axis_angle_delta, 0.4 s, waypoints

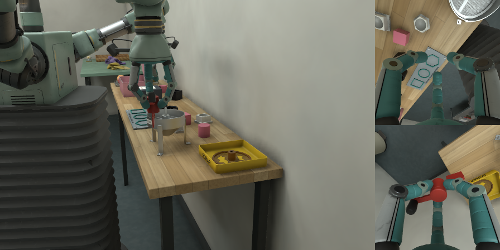R 412 -362 229, 0 0 -100, 75 66 -1, 21, tips 0 -17 146, 16 10 146, -17 10 146. L 412 81 218, 0 0 -100, -27 -96 0, 38, tips 0 27 147, 24 -14 146, -24 -14 147. Base. Camera 456 -1065 395, 5 95 -30, 100 -6 -2

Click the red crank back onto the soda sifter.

right position: 0.0 -0.4 -0.2; rotation: 0.78 0.00 -0.63 0.2; gripper: 0.6; thumb: 0.0 1.0 -0.5; index: -1.9 -0.8 -1.0; middle: 2.0 -0.8 -1.1
left position: 0.0 -0.4 0.0; rotation: 0.88 -0.05 -0.47 0.1; gripper: 3.8; thumb: 0.0 0.0 0.0; index: 0.0 0.0 0.0; middle: 0.0 0.0 0.0
base: -1.6 5.2 3.6
